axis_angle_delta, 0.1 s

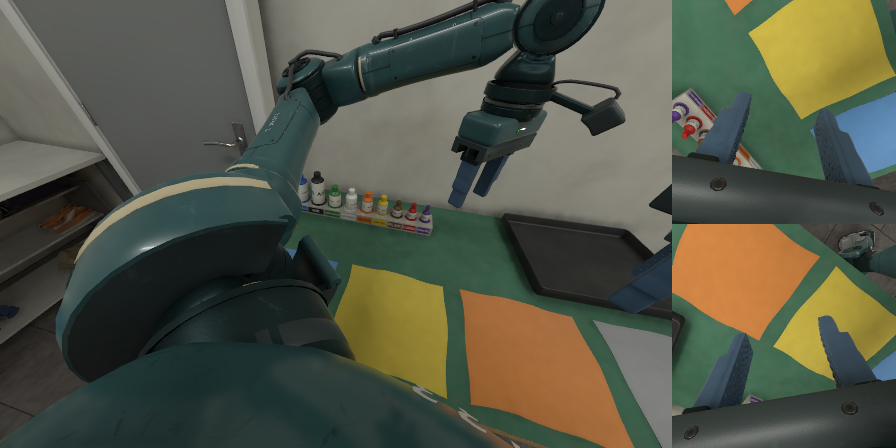R 414 31 319, -1 1 -100, -100 0 1, 55. L 410 230 319, -1 0 -100, -100 0 1, 53. Base. Head 60 41. Camera 71 73 520, 37 65 -66, 87 -50 0

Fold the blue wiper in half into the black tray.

right position: 0.0 0.0 0.0
left position: 0.0 0.0 0.0
base: -1.1 0.9 6.5
head: -0.1 0.0
